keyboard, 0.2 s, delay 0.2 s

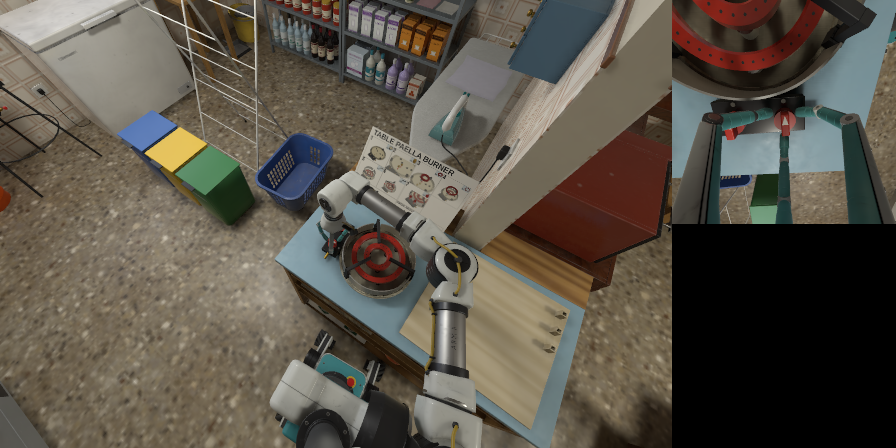R -15 935 422, -3 100 -3, -91 -4 -41, 40, tips 0 -26 199, 23 13 200, -22 13 199. Base. Camera 1799, 0 88 47, 100 0 0

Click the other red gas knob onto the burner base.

> d2 r27 s5 z2
